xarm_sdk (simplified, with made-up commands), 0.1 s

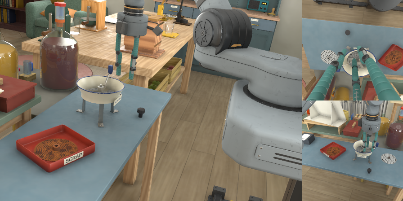R 512 -317 172, 0 0 -100, -73 68 -1, 43. Camera 168 738 550, 21 -90 -39, -95 -28 12
arm.set_servo_cartesian([511.8, -317.3, 172.0, -179.7, 0.0, -132.7])
arm.set_gripper_position(286)

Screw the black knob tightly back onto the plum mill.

arm.set_servo_cartesian([476.3, -333.9, 158.0, -180.2, 0.0, -109.2])
